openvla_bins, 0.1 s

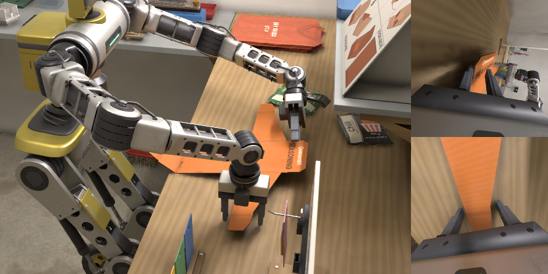R 88 189 1433, 1 79 61, 98 11 -16, 72. L 246 10 1658, -7 86 -50, -23 -51 -83, 28. Base. Camera 950, 1 -85 -53

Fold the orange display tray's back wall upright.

126 119 127 123 127 130 138 128 128 128 128 128 128 64 128 128 128
